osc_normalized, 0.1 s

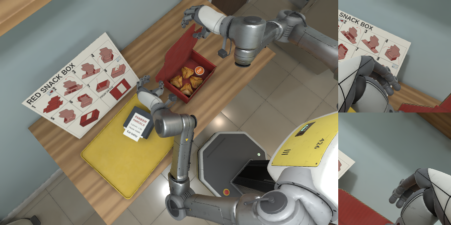R 659 -53 327, 47 4 -88, 88 8 47, 38, tips 14 24 134, 25 77 135, 6 78 135, -12 79 131. L 646 162 217, 42 -73 -54, -87 -50 1, 37, tips 14 -24 135, 26 -77 135, 7 -78 135, -11 -44 71. Base. Camera 375 346 939, 18 -18 -97, -71 -71 0

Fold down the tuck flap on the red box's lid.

[0.029, 0.000, -0.062, 0.000, 0.000, 0.000, 0.26, 0.000, 0.000, 0.000, 0.000, 0.000, 0.000, 0.000, 0.000, 0.000, 0.000, 0.000, 0.000, 0.023, -0.050, -0.043, 0.000, 0.000, 0.000, 0.29, 0.000, 0.000, 0.000, 0.000, 0.000, 0.000, 0.000, 0.000, 0.000, 0.000, 0.000, 0.000, 0.000, 0.000, 0.000]
